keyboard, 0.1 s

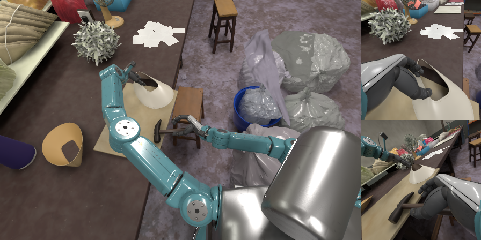R -71 737 377, -93 37 -8, -6 6 100, 47, tips 15 16 124, 21 78 125, 4 78 125. L -245 687 626, 55 82 16, 56 -22 -80, 49, tips 15 -15 124, 21 -79 126, 4 -78 125. Camera 785, -5 87 49, 100 6 0

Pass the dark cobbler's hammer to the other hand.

R> f7 L> x21 thumb 0 -3 0 index 0 4 1 middle 0 3 0
